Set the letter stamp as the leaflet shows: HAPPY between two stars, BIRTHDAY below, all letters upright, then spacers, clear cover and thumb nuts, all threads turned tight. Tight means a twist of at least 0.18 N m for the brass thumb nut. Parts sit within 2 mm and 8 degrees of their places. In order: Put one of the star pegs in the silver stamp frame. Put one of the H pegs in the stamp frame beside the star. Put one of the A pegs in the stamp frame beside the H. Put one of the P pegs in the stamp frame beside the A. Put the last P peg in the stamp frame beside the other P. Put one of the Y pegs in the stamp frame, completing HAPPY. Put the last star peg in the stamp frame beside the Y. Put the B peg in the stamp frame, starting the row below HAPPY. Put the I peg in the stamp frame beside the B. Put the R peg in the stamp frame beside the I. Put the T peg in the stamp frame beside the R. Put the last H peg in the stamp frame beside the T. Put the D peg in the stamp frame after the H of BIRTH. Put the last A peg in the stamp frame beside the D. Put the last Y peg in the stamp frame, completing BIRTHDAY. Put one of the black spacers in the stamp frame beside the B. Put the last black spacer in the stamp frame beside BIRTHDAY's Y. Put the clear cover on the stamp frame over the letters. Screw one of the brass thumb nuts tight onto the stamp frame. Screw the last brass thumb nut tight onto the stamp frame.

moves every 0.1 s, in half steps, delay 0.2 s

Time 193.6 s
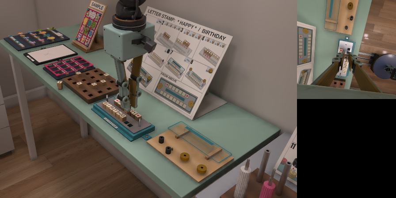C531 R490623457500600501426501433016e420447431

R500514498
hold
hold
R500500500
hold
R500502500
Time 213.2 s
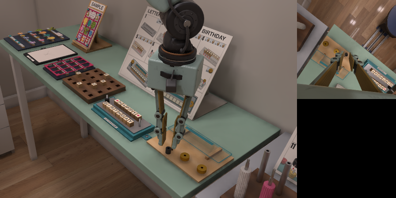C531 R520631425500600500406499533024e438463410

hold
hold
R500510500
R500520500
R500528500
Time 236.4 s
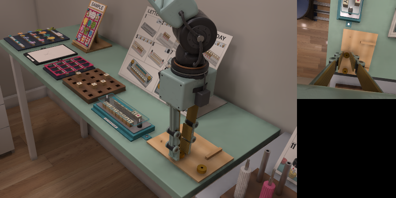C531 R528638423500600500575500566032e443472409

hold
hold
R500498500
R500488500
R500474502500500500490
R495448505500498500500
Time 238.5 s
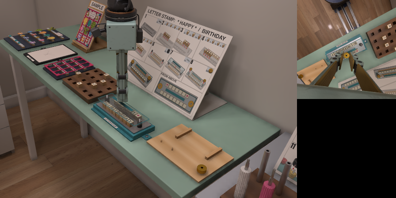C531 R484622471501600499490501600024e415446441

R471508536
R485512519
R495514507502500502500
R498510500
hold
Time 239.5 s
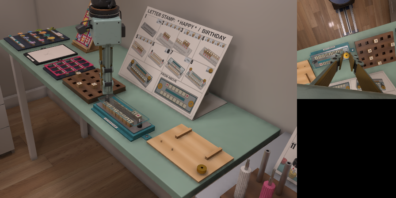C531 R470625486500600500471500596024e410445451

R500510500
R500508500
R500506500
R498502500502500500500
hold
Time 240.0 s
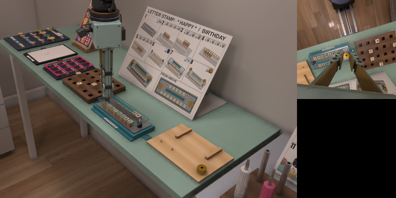C531 R470628486500600499471500596024e411447451

hold
R500502500
R500502500500506500500
R500500500500534500500
R500500500500564500500
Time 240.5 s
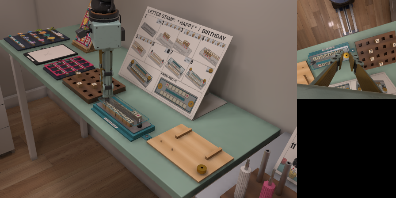C531 R470628486500600500471500596024e411447451

R500500500500578500500
R500500500500578500500
R500500500500578500500
R500500500500578500500
R500500500500578500500
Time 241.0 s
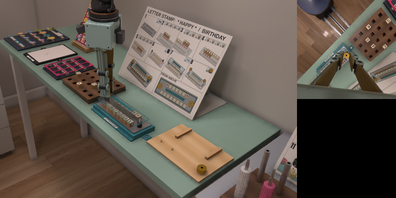C531 R470628486500600500527500596024e411447451

R500500500500578500500
R500500500500578500500
R500500500500578500500
R500500500500578500500
R500500500500578500500
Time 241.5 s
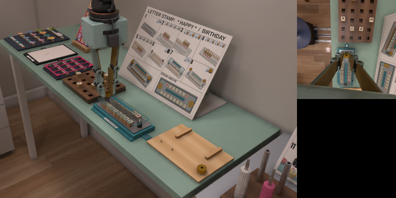C531 R470628486500600500586500551024e411447451

R500500500500578500500
R500500500500580500500
R500500500500578500500
R500500500502578500500
R500500500500578500500
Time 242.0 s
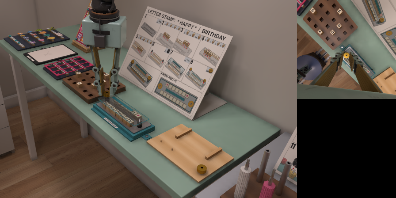C531 R470628486500600500597500476024e411447451

R500500500500578500500
R500500500500578500500
R500500500500578500500
R500500500500578500500
R500500500500578500500
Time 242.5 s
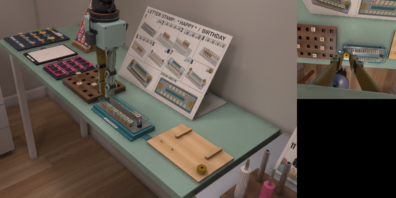C531 R470628486500600500554500416024e411447451

R500500500500580500500
R500500500500578500500
R500500500500578500500
R500500500500578500500
R500500500500580500500
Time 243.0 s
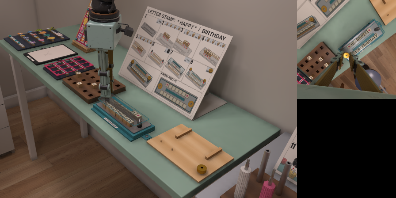C531 R470628486500600500481500402024e411447451

R500500500500580500500
R500500500500578500500
R500500500500578500500
R500500500500578500500
R500500500500578500500
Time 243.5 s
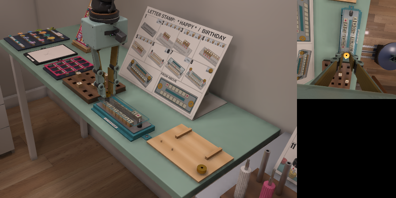C531 R470628486500600500418500443024e411447451

R500500500500578500500
R500500500500578500500
R500500500502578500500
R500500500500578500500
R500500500500580500500
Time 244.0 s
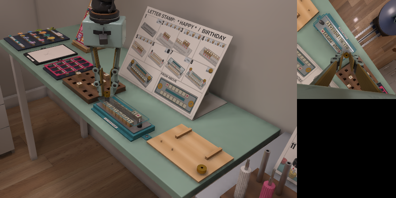C531 R470628486500600500401500516024e411447451

R500500500500566500500
R500500500500534500500
hold
hold
R500500500500502500510
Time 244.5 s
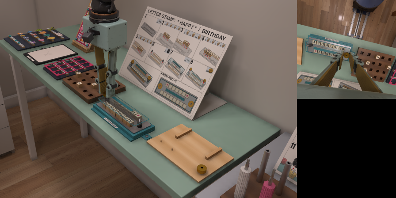C531 R470628486500600500428500570024e411447451

R500500500500502500506
hold
hold
R500500500500498500500
R500500500500472500500
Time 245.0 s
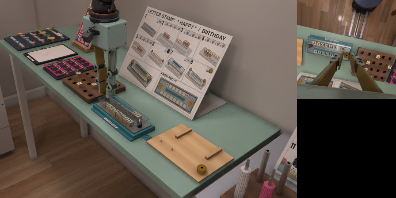C531 R470628486500600500429500570034e411447451

R500500500500440500500
R500500500500424500500
R500500500500422500500
R500500500500422500500
R500500500500422500500
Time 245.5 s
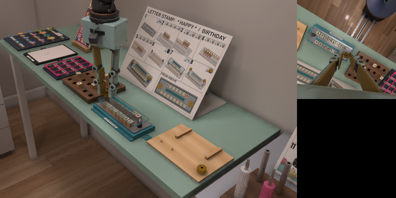C531 R470628486500600500408500538030e411447451

R500500500500422500500
R500500500500422500500
R500500500500422500500
R500500500500422500500
R500500500500422500500
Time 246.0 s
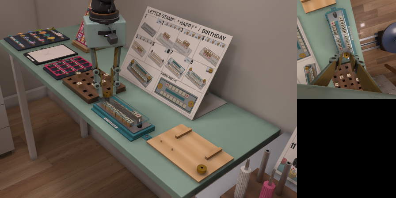C531 R470628486500600500407500464030e411447451

R500500500500422500500
R500500500500422500500
R502500500500422500500
R502500500500422500500
R500500500500422500500
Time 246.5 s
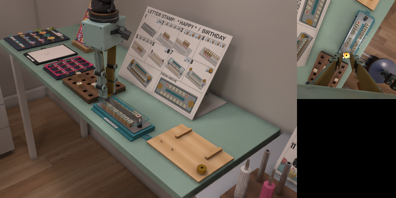C531 R470628486500600500458500409030e411447451

R498500500500422500500
R500500500500422500500
R500500500500422500500
R500500500500420500500
R500500500500420500500
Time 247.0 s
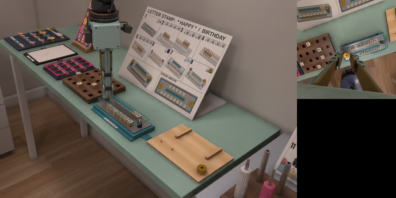C531 R470628486500600500525500403030e411447451

R500500502500422500500
R500500500500422500500
R500500500500422500500
R500500500500422500500
R500500500500422500500
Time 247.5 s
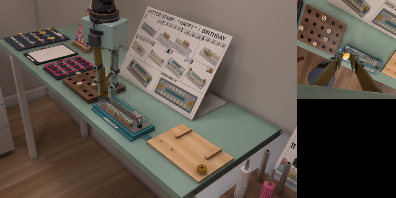C531 R470628486500600500589500455030e411447451

R500500500500422500500
R500500500500422500500
R498502500500422500500
R498500500500422500500
R500500500500422500500
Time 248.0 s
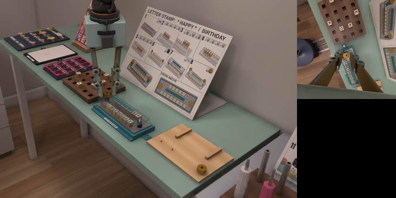C531 R470628486500600500596500529030e411447451

R500500500500422500500
R500500500500422500500
R500500500500422500500
R500500498500422500500
R500500498500422500500
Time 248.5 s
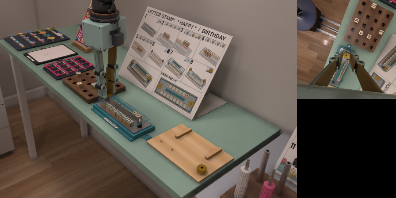C531 R470628486500600500549500587030e411448451

R500500500500422500500
R500500500500430500500
R500500500500458500500
hold
hold
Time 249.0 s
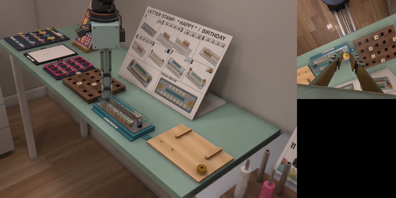C531 R470628486500600500477500597030e411447452

R500500500500502500487
hold
hold
hold
hold
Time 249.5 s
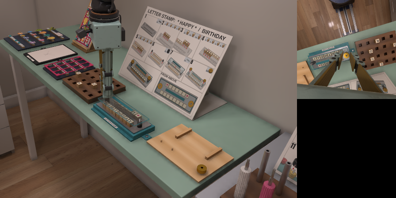C531 R470628486500600500472500596029e411447451

hold
hold
R500500500500522500490
R500500500502554500500
R500500500502574500500
R500500500500578500500
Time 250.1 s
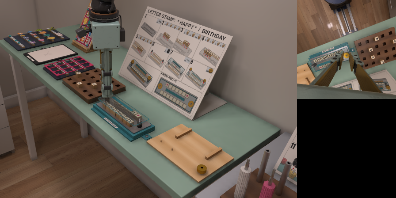C531 R470628486500600500484500599024e411447451

R500500500500578500500
R500500500500578500500
R500500500500578500500
R500500500500578500500
R500500500500580500500
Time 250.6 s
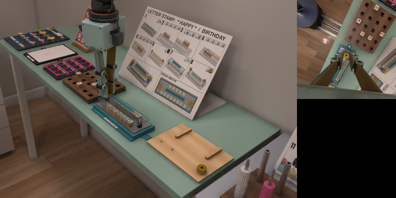C531 R470628486500600500556500583024e411447451

R500500500500578500500
R500500500500578500500
R500500500500578500500
R500500500500578500500
R500500500502580500500
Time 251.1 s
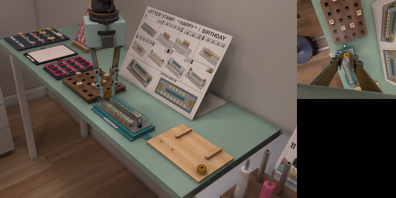C531 R470628486500600500598500520024e411447452

R502500500502580500500
R500500500500578500500
R500500500498578502500
R500500500500578502500
R500500500500578500500
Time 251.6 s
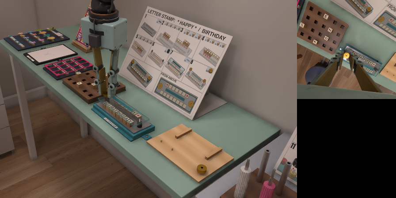C531 R470628486500600500584500446024e411447451

R500500500500578498500
R500500500500578500500
R500500498500578500500
R500500498500580500500
R500500500500578500500
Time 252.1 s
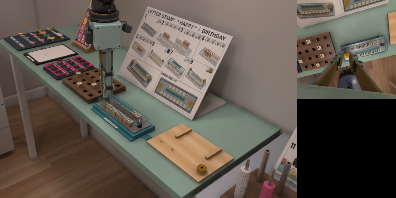C531 R470628486500600500524500403023e411447451

R500500500500578500500
R500500500500578500500
R500500500500578500500
R500500500500580500500
R500500500502580500500
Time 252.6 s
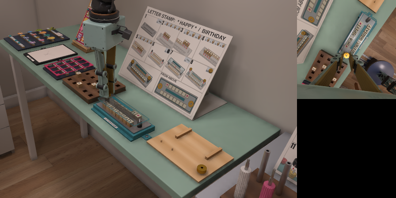C531 R470628486500600500450500413023e411447451

R500500500502578500500
R500500500500578500500
R500500500498578500500
R500500500500578500500
R498502500500578500500
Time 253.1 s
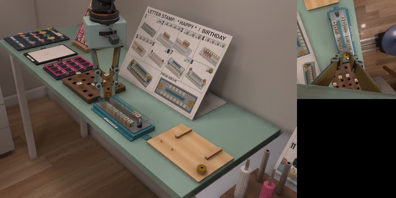C531 R470628486500600500404500473023e411447451

R498502500500578500500
R500502500500578500500
R500502500500578500500
R500502500500576500500
R500500500500548500500
